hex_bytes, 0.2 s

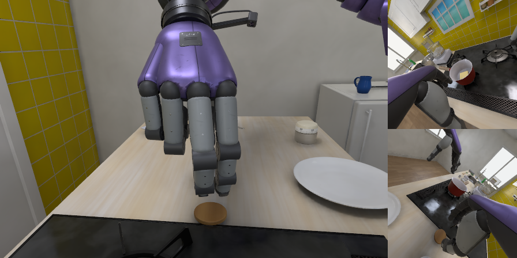R 19 196 361, 0 100 -4, 4 -4 -100, 71, tips 27 33 217, 41 131 220, 11 131 220, -17 70 116, -37 68 105. L 280 127 30, 0 100 0, 80 0 61, 168, tips 26 19 216, 37 -182 218, 7 -183 219, -22 -184 213, -49 -181 180. Camera 301, -1 34 94, 100 4 0

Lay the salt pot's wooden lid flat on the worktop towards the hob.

7FD81480480080080092C800800800800800800800800800800800800800800800800800800800800800000800800800800800800800800800800800800800800800
